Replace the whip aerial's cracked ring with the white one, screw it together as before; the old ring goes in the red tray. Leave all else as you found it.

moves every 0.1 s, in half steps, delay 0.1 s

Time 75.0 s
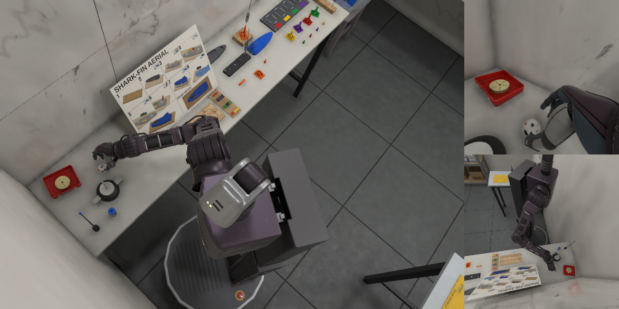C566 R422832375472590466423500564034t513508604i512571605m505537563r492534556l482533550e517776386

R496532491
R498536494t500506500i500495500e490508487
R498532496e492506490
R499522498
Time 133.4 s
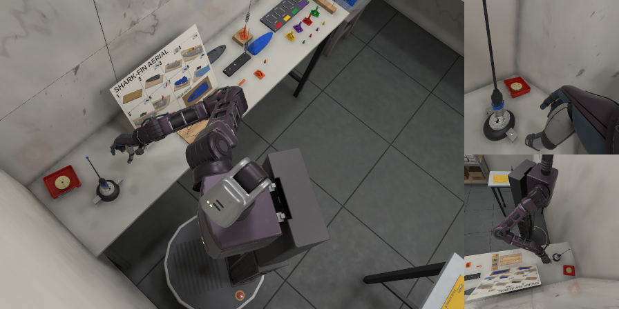C566 R443809373480589459411500545033t512508605i513571606m505537562r492533555l482533550e535754402

hold
hold
hold
hold
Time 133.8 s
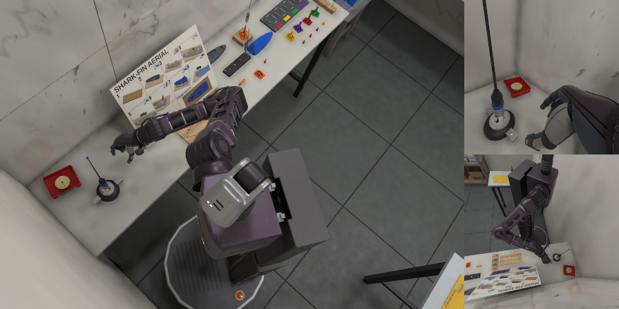C566 R443809373480589459411500545033t512508605i513571606m505537562r492533555l482533550e535754402

hold
hold
hold
hold
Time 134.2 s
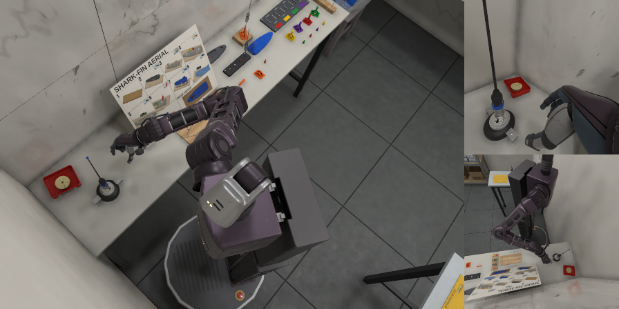C566 R443809373480589459411500545033t512508605i513571606m505537562r492533555l482533550e535754402

done
